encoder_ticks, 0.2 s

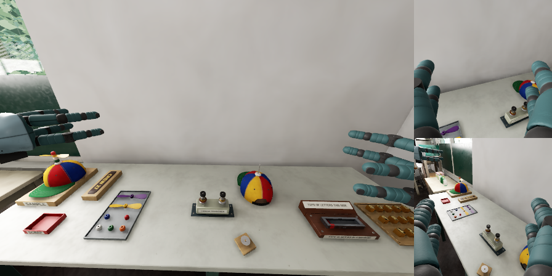R joints 3 54 56 132 -56 72 -105, 350 -265 462, 59 80 -7, 81 -59 5, 112, tips 19 -66 131, 19 66 131, -19 66 131, -19 -66 131. L joints 34 50 27 129 -103 78 -78, 460 307 493, 90 -42 -7, -42 -91 4, 112, tips 19 66 131, 19 -66 131, -19 -66 131, -19 66 131. Torso joints 674. Base. Head 0 24. Camera 145 2 590, 92 0 -40, 0 -100 0
2077,2661,2682,3548,1405,2873,852,112,19,-66,131,19,66,131,-19,66,131,-19,-66,131,2434,2620,2358,3521,873,2930,1155,112,19,66,131,19,-66,131,-19,-66,131,-19,66,131,674,0,0,2048,2048,2317

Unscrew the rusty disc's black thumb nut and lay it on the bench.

2078,2660,2684,3548,1407,2875,852,112,19,-66,131,19,66,131,-19,66,131,-19,-66,131,2435,2621,2358,3523,873,2931,1157,112,19,66,131,19,-66,131,-19,-66,131,-19,66,131,674,29,42,2010,2048,2317
